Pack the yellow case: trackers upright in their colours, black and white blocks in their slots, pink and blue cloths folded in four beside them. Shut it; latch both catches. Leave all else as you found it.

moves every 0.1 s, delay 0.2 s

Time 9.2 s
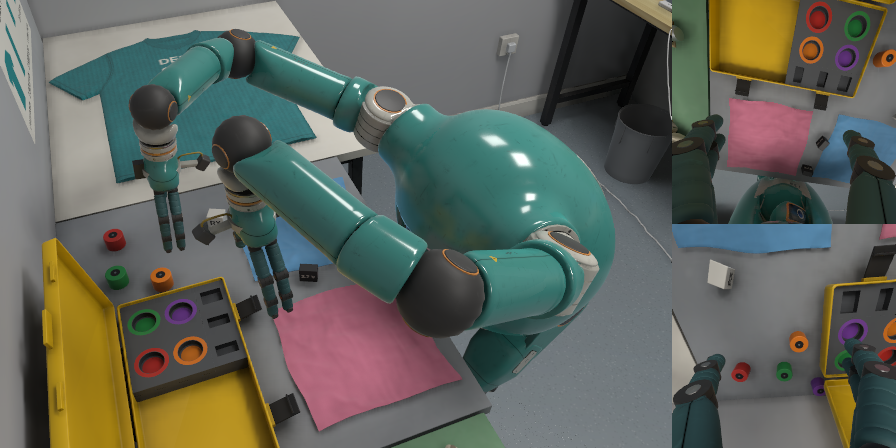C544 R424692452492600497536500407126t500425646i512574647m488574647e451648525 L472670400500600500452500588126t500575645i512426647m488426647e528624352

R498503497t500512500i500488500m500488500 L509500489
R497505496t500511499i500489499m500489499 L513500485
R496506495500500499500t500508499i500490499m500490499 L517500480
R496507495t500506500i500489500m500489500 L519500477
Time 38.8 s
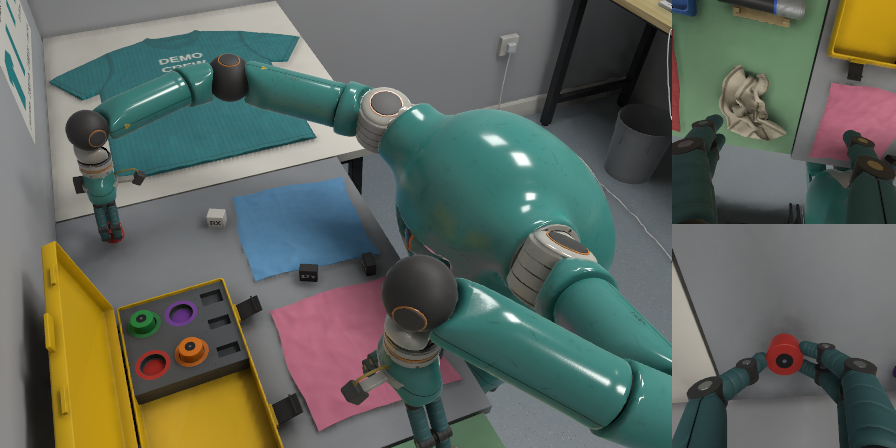C544 R388713467493600498535500406031t500475645i512524646m488522646e447658519 L519669341500600500452500588126t500575645i512426647m488426647e587638321

R519489473
R521491469
R521492468
R521492468499500499500
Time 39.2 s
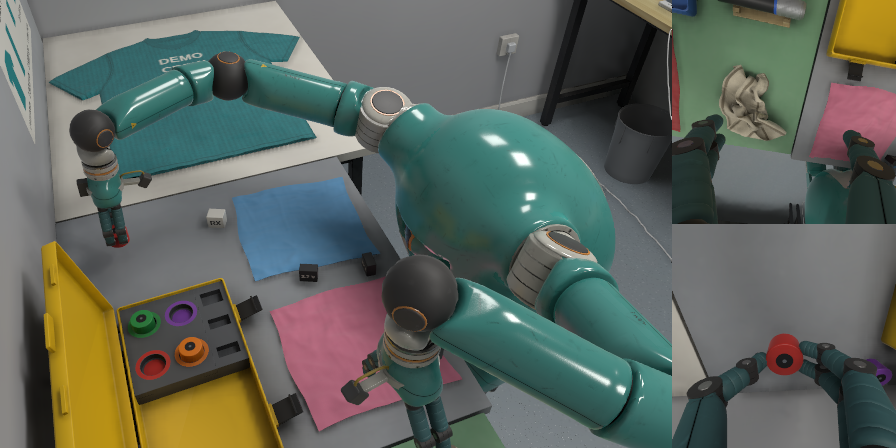C544 R396707456493600498535501406031t500475645i512524646m488522646e447655516 L519669341500600500452500588126t500575645i512426647m488426647e587638321

R520493467
R519495466
R518497465
R516498464e499496474
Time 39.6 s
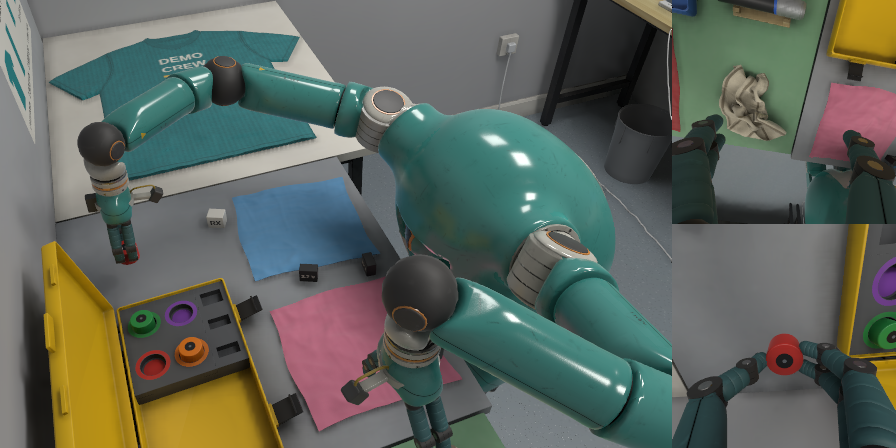C544 R404705441494600498535500406031t500475645i512524646m488522646e446655508 L519669341500600500452500588126t500575645i512426647m488426647e587638321

R515499464
R515499463
R514500464
R514500464
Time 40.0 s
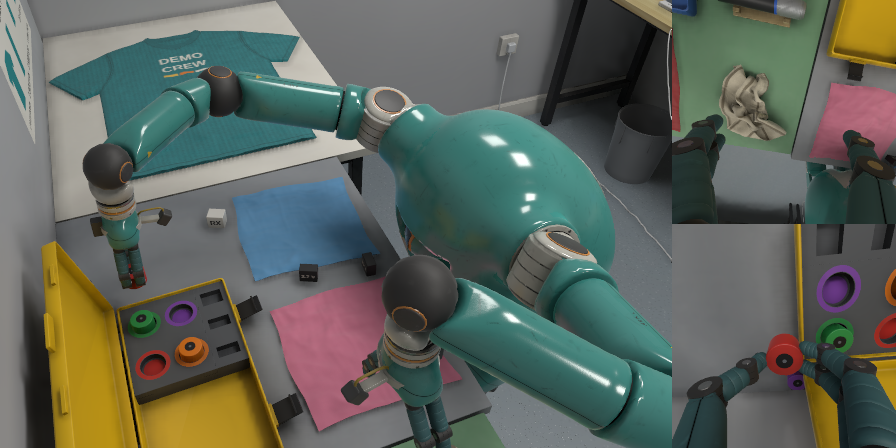C544 R411704425494600498535500406031t500475645i512524646m488522646e445654496 L520669341500600500452500588126t500575645i512426647m488426647e587638321

R514500463
R514500463
R514500464
R514500465
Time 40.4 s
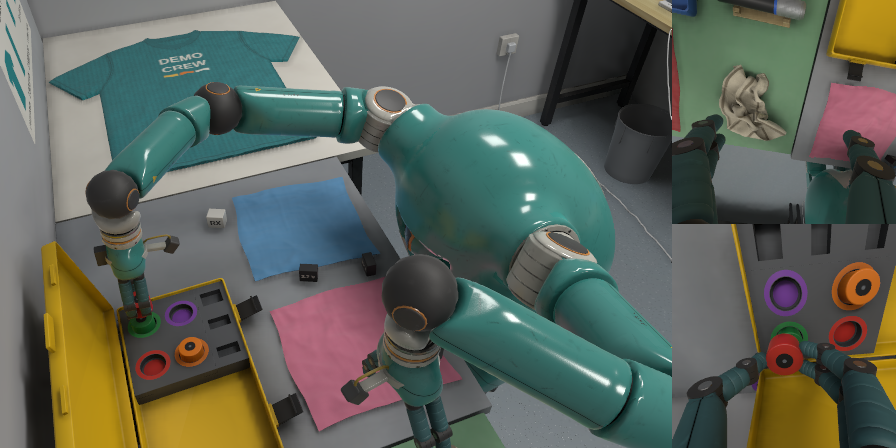C544 R418704409494600498535500406031t500475645i512524646m488522646e447654481 L519669341500600500452500588126t500575645i512426647m488426647e587638321

R512502469
R510504474
R507506480
R504508486
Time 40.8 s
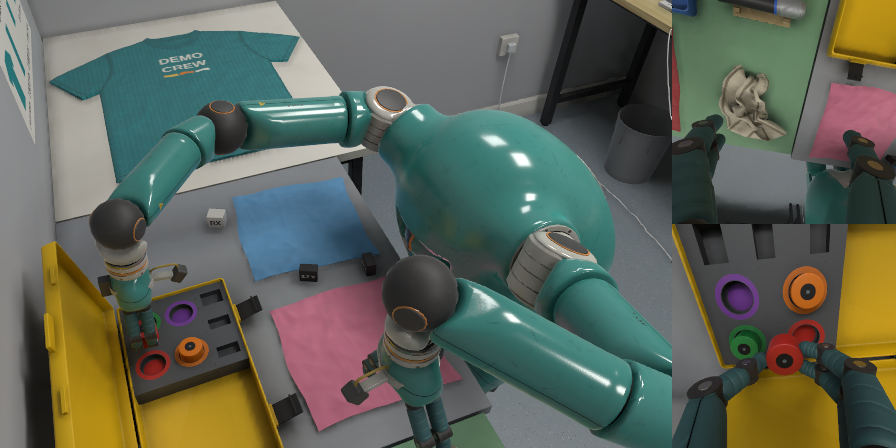C544 R423705396494600498535500406031t500475645i512524646m488522646e451655468 L520669341500600500452500588126t500575645i512426647m488426647e587638321

R502509491
R501508495
R500505497
R500504498
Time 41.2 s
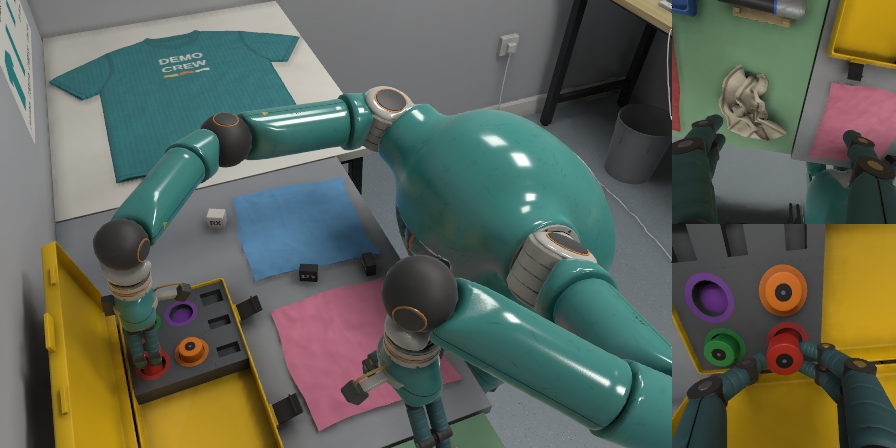C544 R424709391494600498535500406031t500475645i512524646m488522646e453656463 L519669341500600500452500588126t500575645i512426647m488426647e587638321

hold
hold
hold
R500501500
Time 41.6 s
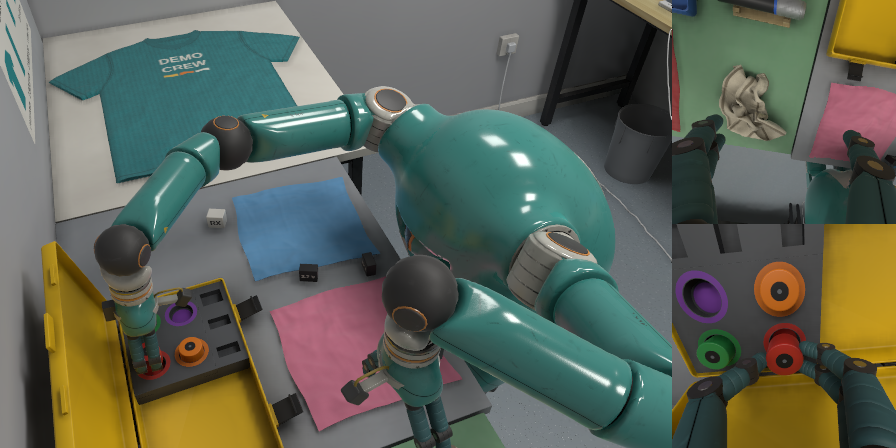C544 R424710390494600498535500406031t500475645i512524646m488522646e453657463 L519669341500600500452500588126t500575645i512426647m488426647e587638321

R501502500
R501505500
R500506500
R500507499
R500507499
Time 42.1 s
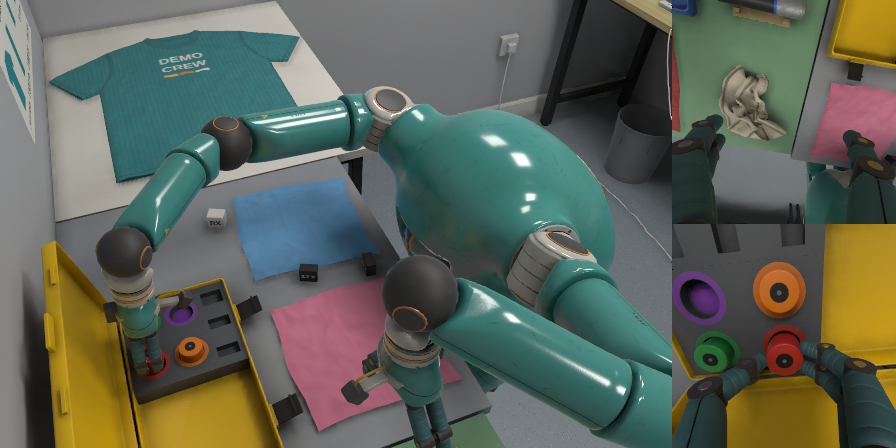C544 R424711390494600498535500406031t500475645i512524646m488522646e452658463 L519669341500600500452500588126t500575645i512426647m488426647e587638321

R500506500
R500505500
R500504500
R500503500
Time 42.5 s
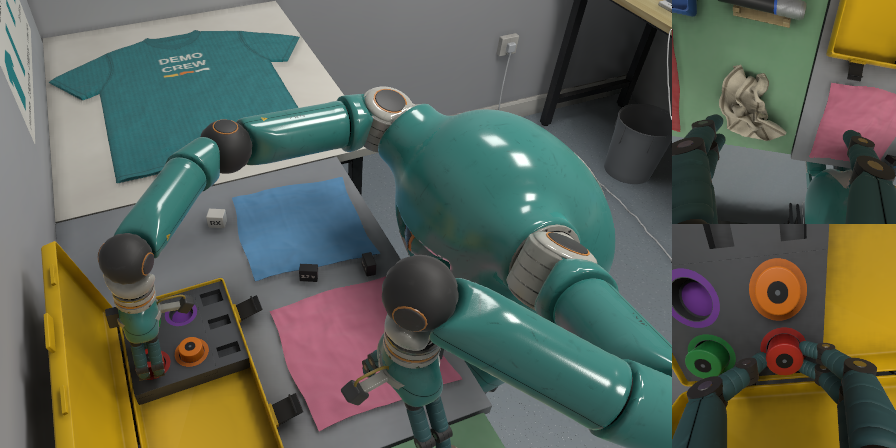C544 R424714390494600498535500406031t500475645i512524646m488522646e452659463 L519669341500600500452500588126t500575645i512426647m488426647e587638321

hold
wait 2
Rt500508498i500494499m500494499
Rt500501500i500499500m500499500
Rt500498500i500501500m500501500
